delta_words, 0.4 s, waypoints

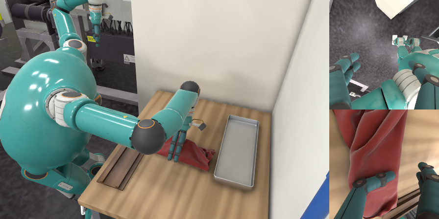R 61 690 655, -15 91 -38, -32 -41 -86, 50, tips 0 13 131, 12 80 144, -12 79 144. L -345 482 1230, -9 99 -3, 25 -1 -97, 106, tips 0 62 145, 12 -61 146, -12 -61 146. Base. Camera 1583, 1 60 80, 100 -1 0

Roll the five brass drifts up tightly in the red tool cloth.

R left 9 up 33 near 22 tipaway 0 close 1t500502498i500500500m500499500 L right 0 tipaway 0 open 1t500501500i500501500m500499501 B500500500
